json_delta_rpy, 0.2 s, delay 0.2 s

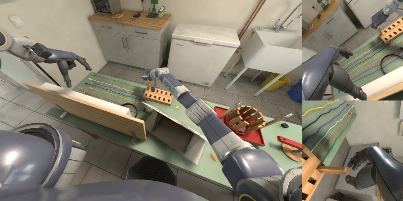R 707 127 914, 57 -6 -82, 18 98 5, 19, tips 15 30 125, 24 64 125, 6 64 126, -10 41 66, -21 39 60. L 402 381 1172, 0 0 -100, -98 18 0, 96, tips 15 12 123, 23 -106 124, 6 -106 125, -10 -40 66, -21 -39 60. Base. Camera 106 14 1469, 58 9 -81, 15 -99 0

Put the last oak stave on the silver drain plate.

{"right": {"position": {"x": -0.1, "y": 0.3, "z": -11.0}, "rotation": {"roll": -0.7, "pitch": 0.9, "yaw": 1.0}}}
